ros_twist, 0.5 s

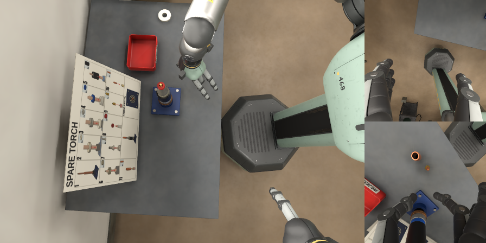R 502 -196 114, -1 0 -100, -70 71 1, 33, tips 0 -26 146, 23 102 129, 0 25 147, -23 101 131. L 339 276 345, 0 0 -100, 0 -100 0, 126, tips 0 76 145, 23 -74 147, 0 -74 147, -23 -74 147. Base. Camera 556 78 880, -1 -14 -99, -100 9 0

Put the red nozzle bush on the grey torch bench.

right_twist: {linear: {x: 0.082, y: 0.046, z: 0.121}, angular: {x: -0.01, y: 0.00, z: -0.71}}
right_gripper: {position: 0.033}
right_thumb: {thumb_x: 0.000, thumb_y: 0.000, thumb_z: 0.000}
right_index: {index_x: 0.000, index_y: 0.000, index_z: 0.000}
right_middle: {middle_x: 0.000, middle_y: 0.000, middle_z: 0.000}
right_ring: {ring_x: 0.000, ring_y: 0.000, ring_z: 0.000}
left_twist: {linear: {x: 0.000, y: 0.001, z: 0.000}, angular: {x: 0.00, y: 0.00, z: 0.00}}
left_gripper: {position: 0.126}
left_thumb: {thumb_x: 0.000, thumb_y: 0.000, thumb_z: 0.000}
left_index: {index_x: 0.000, index_y: 0.000, index_z: 0.000}
left_middle: {middle_x: 0.000, middle_y: 0.000, middle_z: 0.000}
left_ring: {ring_x: 0.000, ring_y: 0.000, ring_z: 0.000}
cmd_vel: {linear: {x: 0.000, y: 0.000}, angular: {z: 0.000}}
